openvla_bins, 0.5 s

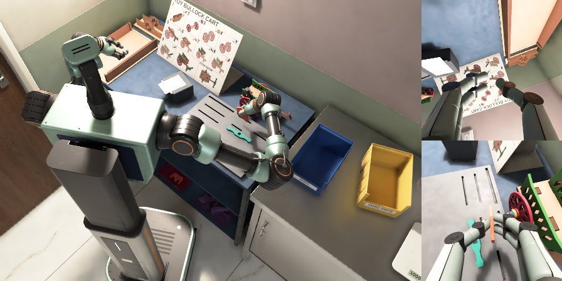R 145 -133 1585, -33 7 94, 78 -53 32, 0, tips 0 -9 145, 12 8 146, -12 8 146. L -403 -416 1636, 44 -10 89, -53 -83 17, 13, tips 0 16 146, 12 -14 147, -12 -15 147. Base. Camera 1367, 0 -56 -83

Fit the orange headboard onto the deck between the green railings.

119 46 116 159 155 183 0 128 128 128 128 128 128 128 128 128 128 128 128 128 128 128 27 128 128 128 128 128 128 128 128 128 128 128 128
